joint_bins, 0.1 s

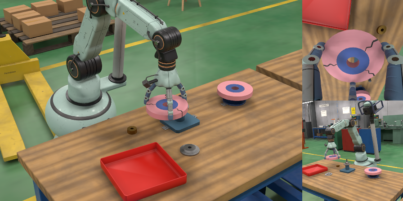R joints -7 13 81 -1 74 -145, 492 58 1003, -1 1 -100, -88 47 1, 142, tips 0 -79 148, 69 40 146, -69 40 147. Torso joints 144. Base. Camera 1614 -777 1786, -72 49 -48, 57 82 -2

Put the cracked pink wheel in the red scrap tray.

137 135 118 129 132 130 231 128 128 128 128 128 128 128 128 128 128 128 128 128
